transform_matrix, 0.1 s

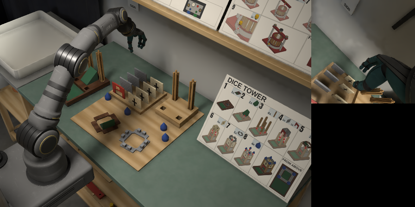R 629 172 264, -4 1 -100, 100 1 -4, 36, tips 12 15 105, 20 63 106, 5 64 105. Base. Camera -201 -800 1119, 51 53 -68, 71 -70 0
matrix: -0.007 0.999 -0.044 0.629 1.000 0.007 0.007 0.172 0.007 -0.044 -0.999 0.264; gripper: 0.036; thumb: 0.012 0.015 0.105; index: 0.020 0.063 0.106; middle: 0.005 0.064 0.105
base: 0.000 0.000 0.000

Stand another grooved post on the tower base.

matrix: -0.025 1.000 -0.019 0.659 1.000 0.025 0.005 0.099 0.005 -0.019 -1.000 0.258; gripper: 0.037; middle: 0.005 0.063 0.105
